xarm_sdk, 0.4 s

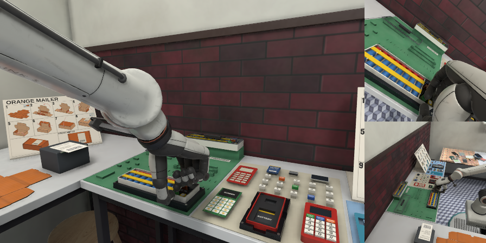R 505 14 25, 7 0 -100, 100 0 7, 1, tips 24 49 155, 26 81 152, 9 62 105, -14 57 94, -31 56 84. Base. Camera 97 -271 309, 83 53 -20, 53 -85 -3
arm.set_servo_cartesian([505.4, 14.4, 25.0, 176.2, -0.3, 90.3])
arm.set_gripper_position(4)
arm.move_thumb(24.0, 49.3, 154.6)
arm.move_index(26.4, 80.8, 151.7)
arm.move_middle(9.1, 61.8, 105.2)
arm.move_ring(-14.0, 57.3, 93.6)
arm.move_little(-30.7, 55.6, 84.1)
base.move(0.0, 0.0, 0.0)

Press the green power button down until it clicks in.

arm.set_servo_cartesian([500.7, 15.1, 26.4, 178.1, 0.0, 90.3])
arm.set_gripper_position(25)
arm.move_thumb(24.1, 49.2, 154.6)
arm.move_index(23.3, 87.0, 162.3)
arm.move_middle(8.9, 62.3, 105.1)
arm.move_ring(-14.1, 57.7, 93.0)
arm.move_little(-29.8, 55.6, 83.8)
base.move(-0.1, 0.0, 0.0)
